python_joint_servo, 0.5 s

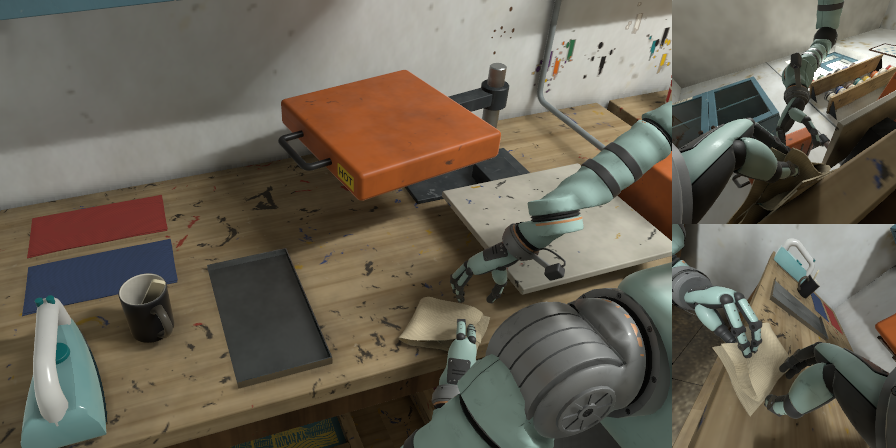R joints 98 28 -107 103 -136 33 -130, 403 74 56, -1 -2 -100, 45 89 -2, 37, tips 13 22 104, 18 71 105, 3 71 105. L joints 2 44 -56 105 38 61 -44, 355 121 33, 82 -51 -26, -26 7 -96, 0, tips 12 -32 105, 18 -44 106, 3 -44 106. Torso joints 299. Camera -271 556 832, 75 -24 -61, -32 -95 -1
right.servo_j([1.706, 0.496, -1.872, 1.800, -2.382, 0.581, -2.276])
right.gripper.move(0.037)
right.move_thumb(0.013, 0.022, 0.104)
right.move_index(0.018, 0.071, 0.105)
right.move_middle(0.003, 0.071, 0.105)
left.servo_j([0.035, 0.770, -0.984, 1.834, 0.669, 1.059, -0.760])
left.gripper.move(0.000)
left.move_thumb(0.012, -0.032, 0.105)
left.move_index(0.018, -0.044, 0.106)
left.move_middle(0.003, -0.044, 0.106)
torso.move(0.299)

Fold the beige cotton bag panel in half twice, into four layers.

right.servo_j([1.707, 0.447, -1.866, 1.765, -2.364, 0.555, -2.295])
right.gripper.move(0.032)
right.move_thumb(0.013, 0.018, 0.104)
right.move_index(0.018, 0.062, 0.105)
right.move_middle(0.004, 0.062, 0.105)
left.move_thumb(0.014, -0.044, 0.101)
left.move_index(0.017, -0.036, 0.103)
left.move_middle(0.004, -0.040, 0.104)
